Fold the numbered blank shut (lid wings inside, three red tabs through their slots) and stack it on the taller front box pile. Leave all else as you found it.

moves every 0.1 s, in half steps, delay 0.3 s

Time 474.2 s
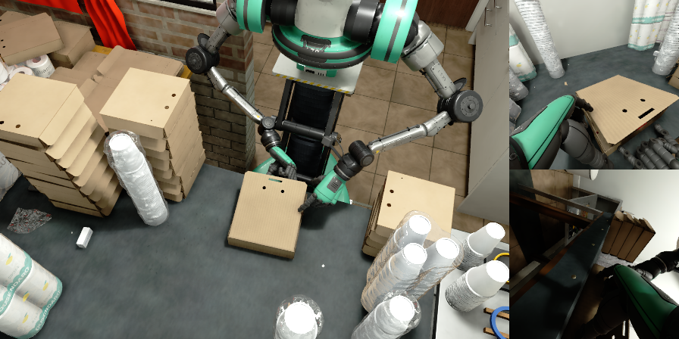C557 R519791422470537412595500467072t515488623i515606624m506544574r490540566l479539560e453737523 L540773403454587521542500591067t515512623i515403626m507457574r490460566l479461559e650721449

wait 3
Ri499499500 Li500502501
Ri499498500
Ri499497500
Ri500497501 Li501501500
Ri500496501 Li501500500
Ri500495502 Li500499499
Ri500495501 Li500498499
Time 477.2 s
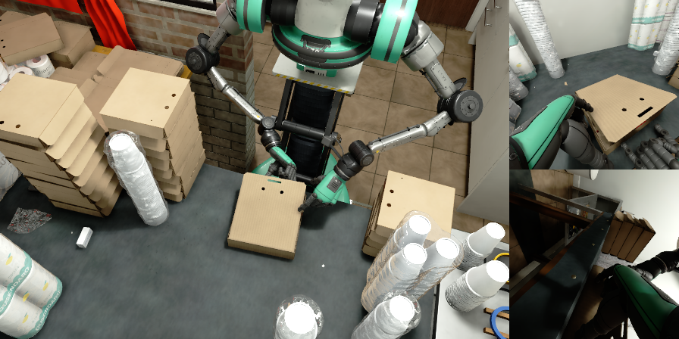C557 R519791422470537412594500467067t515488623i515597626m506544574r490540566l479539560e453737523 L540773403454587521542500591068t515512623i516403625m507457574r490460566l479461559e650721449

hold
hold
hold
hold
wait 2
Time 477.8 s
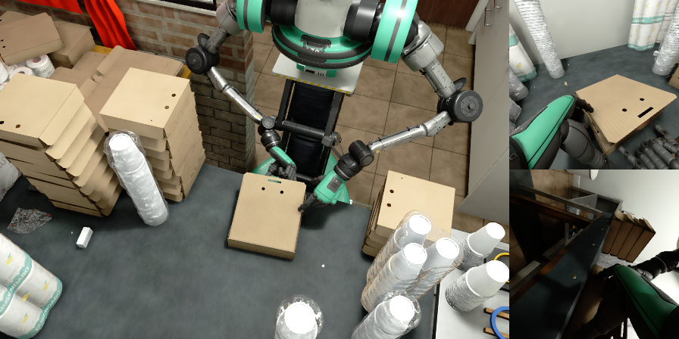C557 R519791422470537412594500467072t515488623i515606624m506544574r490540566l479539560e453737523 L540773403454587521542500591067t515512623i515404626m507457574r490460566l479461559e650721449

Li499500500
hold
Li500499499
hold
Li500498499
Li500499500
hold
Li500501501
L500502500i500502501
L500512503
L499520504
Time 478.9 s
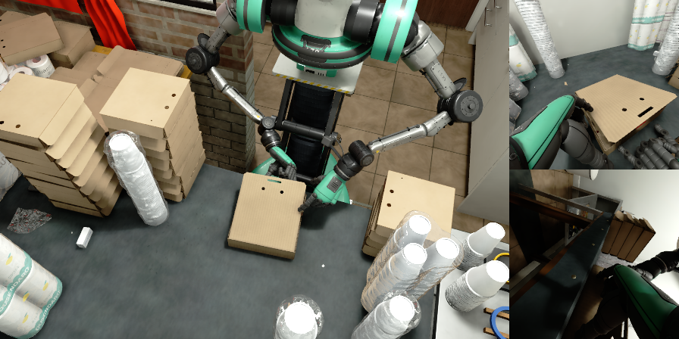C557 R519791422470537412594500467072t515488623i515606624m506544574r490540566l479539560e453737523 L540773403454587521542500591068t515512623i515402625m507457574r490460566l479461559e650721449

L499522504
L500518503i500500499
Li500499499
Li500498499
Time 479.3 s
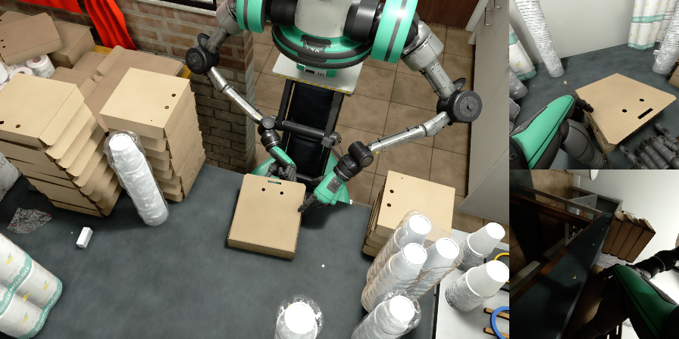C557 R519791422470537412594500467072t515488623i515606624m506544574r490540566l479539560e453737523 L540776404454587521542500591067t515512623i515404626m507457574r490460566l479461559e650723450

Li500499500
hold
Li500501500
L498500499
L498504499i500502501
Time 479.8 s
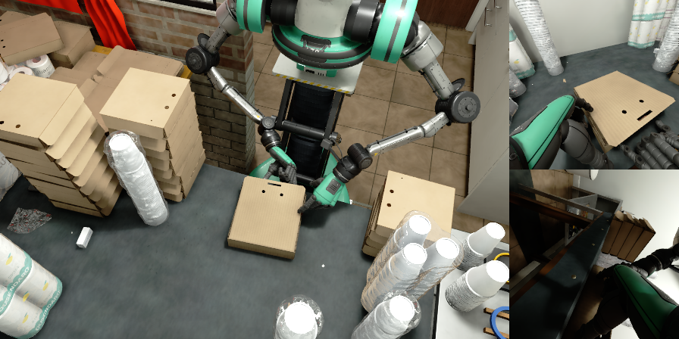C557 R519791422470537412594500467072t515488623i515606624m506544574r490540566l479539560e453737523 L540778404454587521542500591068t515512623i515402625m507457574r490460566l479461559e650723450

L500508500i500502501
L502510501i500502501
L500512500
L499512502
L499510502
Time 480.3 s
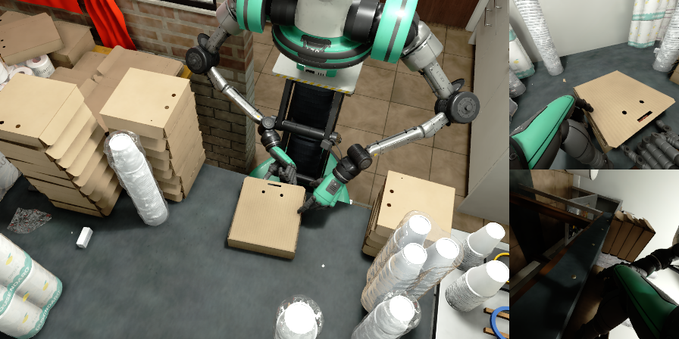C557 R519791422470537412594500467072t515488623i515606624m506544574r490540566l479539560e453737523 L540779404454587521542500591067t515512623i516404626m507457574r490460566l479461559e650724450

L499510502i500500499
L500500500i500499499
hold
hold
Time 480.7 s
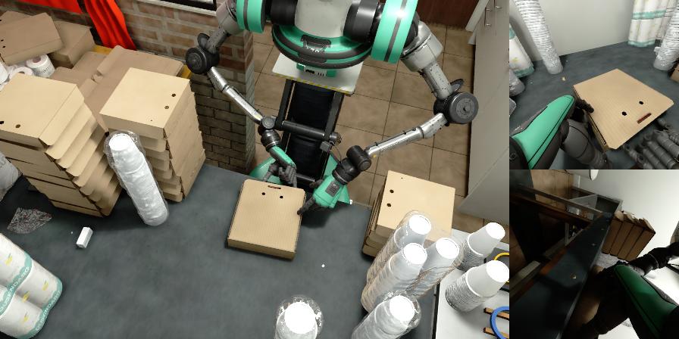C557 R519791422470537412594500467072t515488623i515606624m506544574r490540566l479539560e453737523 L540781404454587520542500591067t515512623i516404626m507457574r490460566l479461559e649725451

Li499495499
Li499493498
Li500493498
Li500495499
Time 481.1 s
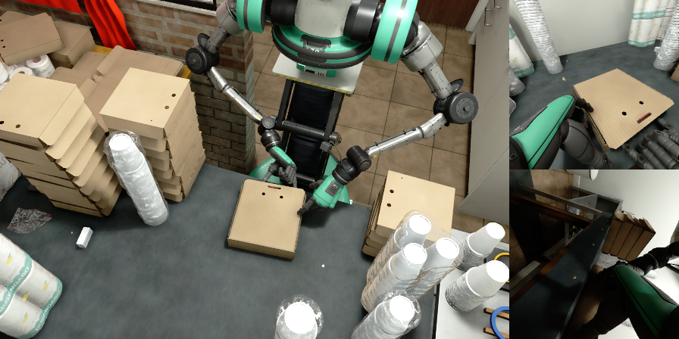C557 R519791422470537412594500467072t515488623i515606624m506544574r490540566l479539560e453737523 L540781404454587521542500591067t515512623i516404625m507457574r490460566l479461559e649724451

hold
hold
hold
hold
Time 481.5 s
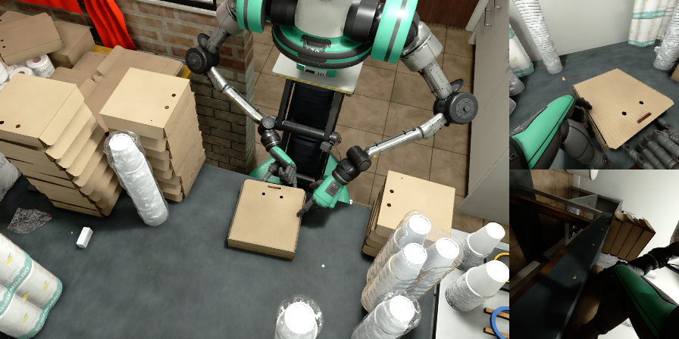C557 R519791422470537412594500467072t515488623i515606624m506544574r490540566l479539560e453737523 L540781404454587521542500591072t515512623i515395623m507457574r490460566l479461559e649724450

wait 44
L500494500
L502488501
L500484500
R498500499 L500480497
R500500497 L503464480
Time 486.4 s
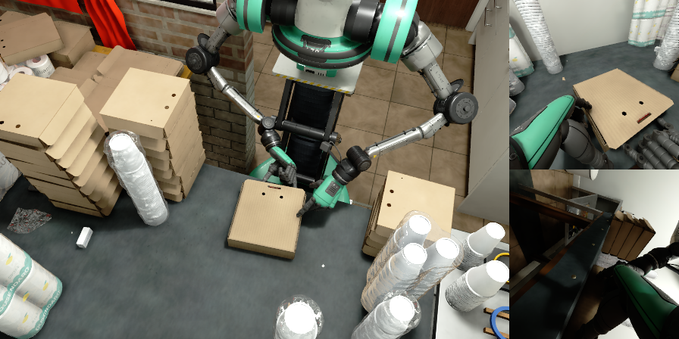C557 R519791422470537412594500467072t515488623i515606624m506544574r490540566l479539560e453737523 L540780404454587521542500591072t515512623i515394624m507457574r490460566l479461559e649724450

L506450462
R503498492 L504462468
R507500488 L501484488
R511500486
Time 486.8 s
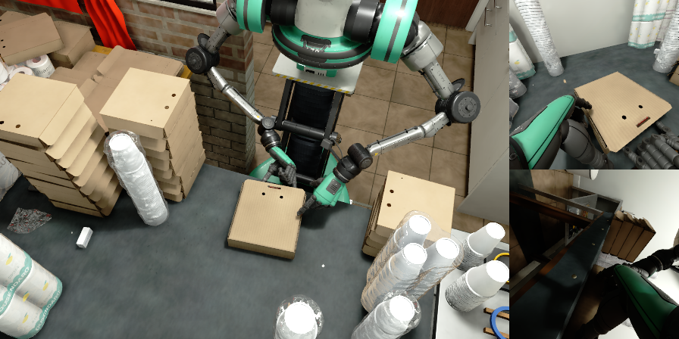C557 R519791421470537412594500467072t515488623i515606624m506544574r490540566l479539560e453737523 L540774401454587521541500591072t515512623i515394624m507457574r490460566l479461559e650721448

R511500486
R511498486
R509500487
R506500492
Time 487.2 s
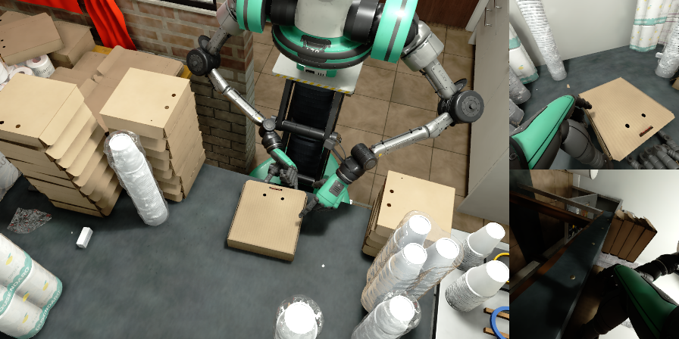C557 R520791419470537412594500467072t515488623i515606624m506544574r490540566l479539560e455738521 L541771399455587521542500591072t515512623i515394624m507457574r490460566l479461559e650720447

hold
hold
hold
hold
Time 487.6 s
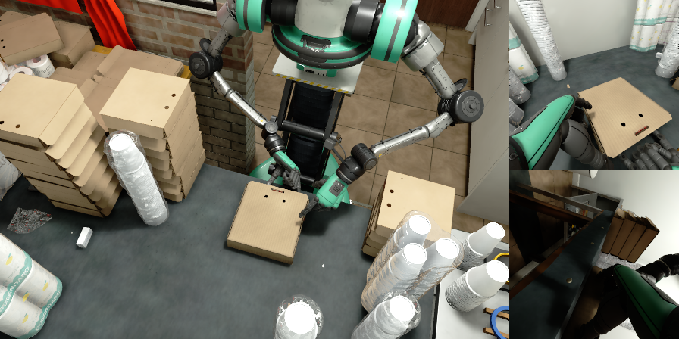C557 R522791417470537412594500467072t515488623i515606624m506544574r490540566l479539560e456739519 L541771399455587521542500591072t515512623i515394624m507457574r490460566l479461559e650720447

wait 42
R500496520 L501500488491496498500
R502488538 L502502477482492497500
R500472540508506496500 L502502474479492495500
R496456529516514492500 L502502477478492493500
R493446522522520491500 L502504474476490495500
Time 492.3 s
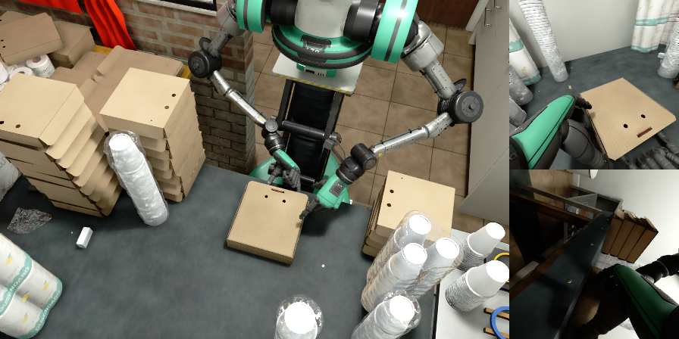C557 R522790420470537412595500467072t515488623i515606624m506544574r490540566l479539560e455738522 L541771396455588514539505592072t515512623i515394624m507457574r490460566l479461559e650721448

R493446520523522489500 L502504474478490496500
R488454513523524489500 L502504474479492495500
R480460503518526489500 L503504475479492495500
R476464499518526489500e493492485 L503504472479490495500
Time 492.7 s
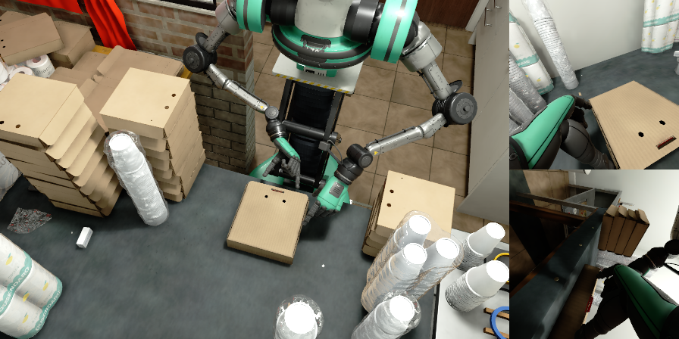C557 R521781426462551423590499456072t515488623i515606624m506544574r490540566l479539560e450735522 L542772390458591497534519592072t515512623i515394624m507457574r490460566l479461559e647726450

R475466497518526486500e493492482 L502504474478490496500
R475466497518526486500 L501504476476492495500
R477468498517524487500 L502506477479492495500
R486478499510514493500 L502502484
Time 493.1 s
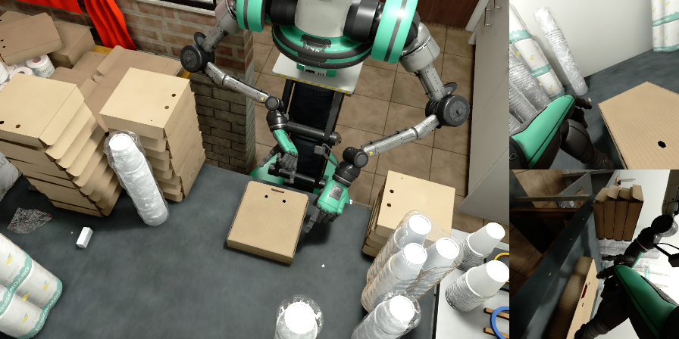C557 R516773427455565439580499440072t515488623i515606624m506544574r490540566l479539560e449733520 L542772384462590481529532590072t515512623i515394624m507457574r490460566l479461559e644730453

R496492499 L499500494496498499500
hold
hold
hold
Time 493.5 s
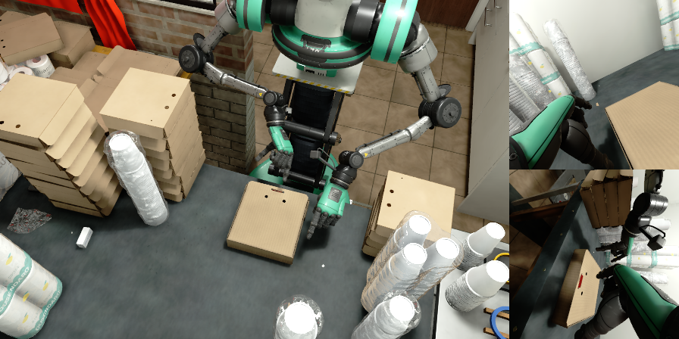C557 R512769427453572449573499431072t515488623i515606624m506544574r490540566l479539560e449733518 L543773380465589471526539588072t515512623i515394624m507457574r490460566l479461559e642734455

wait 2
R500496493500502497500
R503492480500506490500e512512497
R504488464499510482500e524522498
R501482451496514475500e532528501
R495476439495518466500e539530501
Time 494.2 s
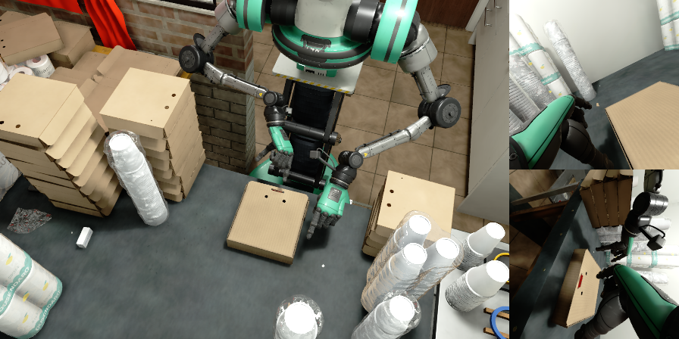C557 R513769426453573450572498431072t515488623i515606624m506544574r490540566l479539560e450734517 L543773380465589470526540588072t515512623i515394624m507457574r490460566l479461559e642734455

R484476434495524459500e548534503
R472478430494530454500e555536506
R457482434495532449500e562538511
R441488439495536446500e564536515
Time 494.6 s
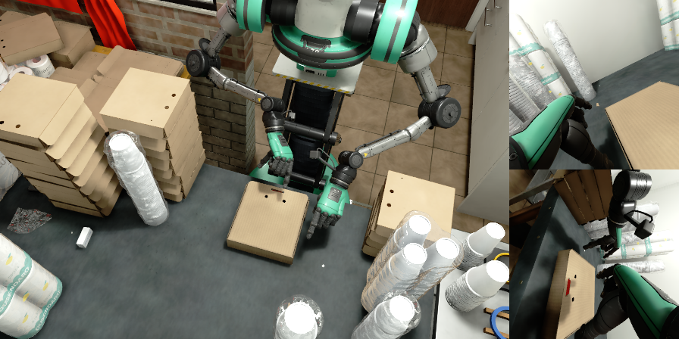C557 R513765415464581453562483423072t515488623i515606624m506544574r490540566l479539560e458740517 L543773380465589470526540588072t515512623i515394624m507457574r490460566l479461559e642734455

R425500450496540445500e567532517
R414510464498540446500e566526519
R411522479497540450500e563522522
R413532493498538456500e559518521
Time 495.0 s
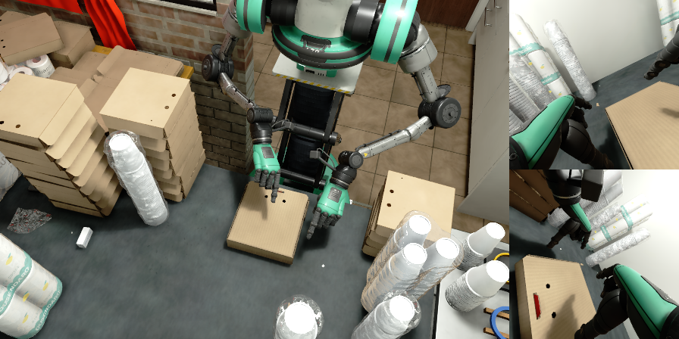C557 R504763402486589457530463412072t515488623i515606624m506544574r490540566l479539560e471747520 L543773380465589470526540588072t515512623i515394624m507457574r490460566l479461559e642734455

R420536504497534463500e551514518
R436532510499528472500e541510515
R456526510500522480500e530506510
R475514507500512490500e518502506
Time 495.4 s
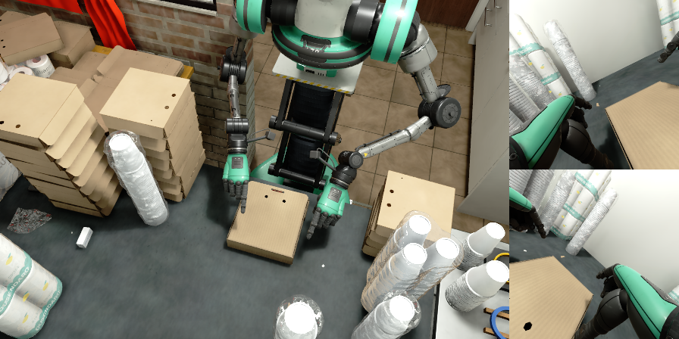C557 R486768398507590458490458410072t515488623i515606624m506544574r490540566l479539560e483751524 L543773380465589470526540588072t515512623i515394624m507457574r490460566l479461559e642734455

R490506503500506497500e509500502
Re503500500
hold
hold
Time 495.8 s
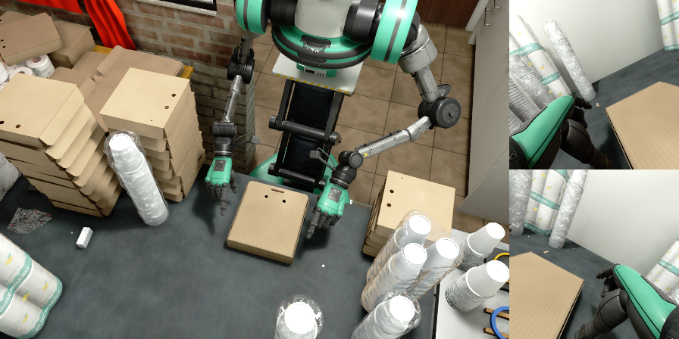C557 R478773400513589456473460412072t515488623i515606624m506544574r490540566l479539560e487752526 L543773380465589470526540588072t515512623i515394624m507457574r490460566l479461559e642734455

hold
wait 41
R500504500t500504501i500496501 L500504500t500496501i500504501
R500510500t500505502e488498503 L500510500t500495502i500505502
R502512501e488498503 L499512502
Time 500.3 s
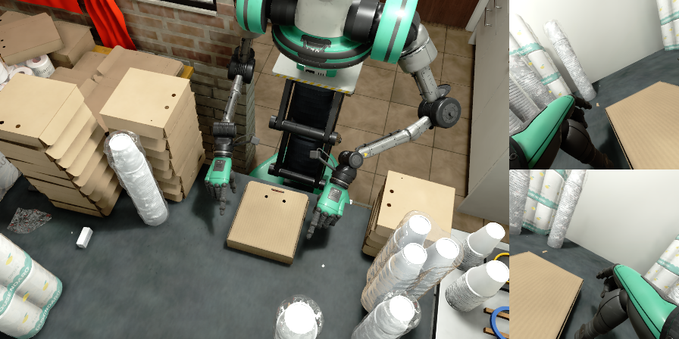C557 R478773399512589456473460412072t515488623i515606624m506544574r490540566l479539560e487752526 L543773380465589470526540588072t515512623i515394624m507457574r490460566l479461559e642734455

R502512501t500504501i500497501e495500504 L499512502t500495501i500504501
R500512503t500507501i500493502m500500499r500500499l500500499e502500501 L499512502t500493502i500508502
R499512502t500502500i500496501m500500501r500500499l501500500e502500501 L499512502t500499500i500501500
R500512500t500501500i500498500m500500501r499500500l501500500 L497510500t500498499i500502499
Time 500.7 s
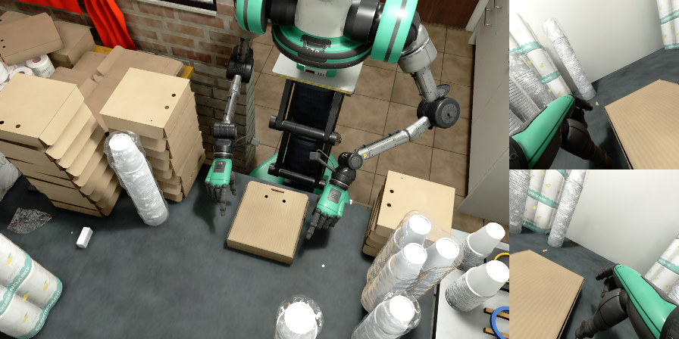C557 R478775399512589456473460412064t515493624i515601625m506544574r490540566l479539560e485752526 L543775380465589470526539588064t515507624i515400625m507457574r490460566l479461559e641735456

R502512501t500508501i500491501m500500499r500500499l500500499 L498510499t500500499i500501499
R502512501t500501499i500500499m500500499r500500501l499500500 L500510500i500503499
R500512500t500502499i500498499 L500512500t500497499i500505500
R500512500t500500499i500501499m500500501r500500501l500500501 L499512502t500496500
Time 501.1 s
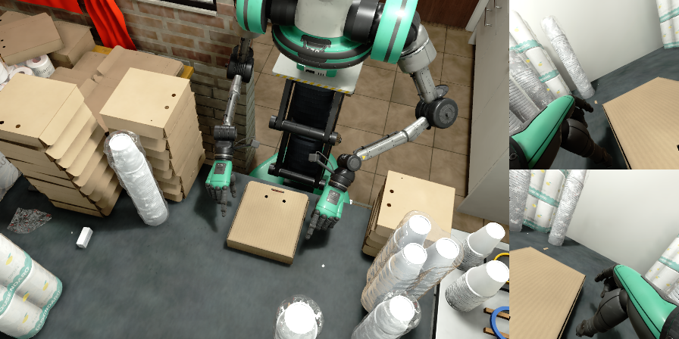C557 R478778400512589456473460412056t515498625i515595626m506544574r490540566l479539559e486752526 L542778380465589471526540588057t515503625i515404625m507457574r490460566l479461559e640736457

R502512501t500504500i500496500 L499512502t500495500i500506500
R502512501t500506500i500495500 L499512502t500495500i500504500
R500512500r500500499 L499512502498502499500t500495500i500505500
R502514501t500517500i500484500m500500497r500500498l501500498 L497514500t500495500e497500498
